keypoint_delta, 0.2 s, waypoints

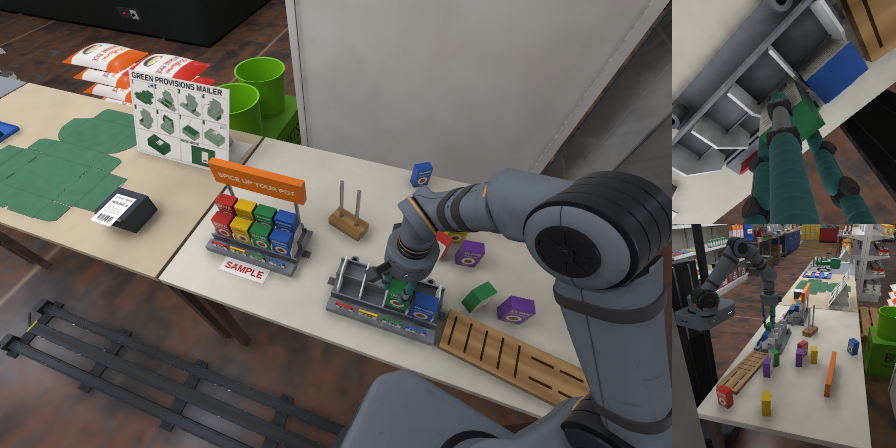R 153 688 308, 2 100 0, 94 -2 -34, 42. Base. Camera 816, 0 81 59, 100 0 0

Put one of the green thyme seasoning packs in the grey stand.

R503519501500499498492501502
